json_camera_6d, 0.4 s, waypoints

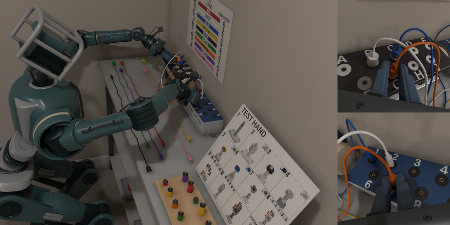R 116 -58 1637, 47 17 87, 78 39 -49, 10. L 20 -261 1872, 81 58 11, -26 52 -82, 16. Base. Camera 951, 5 -83 -56
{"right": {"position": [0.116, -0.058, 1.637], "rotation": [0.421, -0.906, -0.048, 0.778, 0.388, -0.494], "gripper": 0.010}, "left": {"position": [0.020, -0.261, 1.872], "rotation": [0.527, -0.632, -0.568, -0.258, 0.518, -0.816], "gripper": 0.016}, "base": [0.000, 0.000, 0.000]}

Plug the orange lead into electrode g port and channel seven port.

{"right": {"position": [0.116, -0.057, 1.637], "rotation": [0.431, -0.901, -0.044, 0.777, 0.395, -0.491], "gripper": 0.025}, "left": {"position": [0.021, -0.258, 1.874], "rotation": [0.533, -0.630, -0.565, -0.258, 0.515, -0.817], "gripper": 0.031}, "base": [0.000, 0.000, 0.000]}
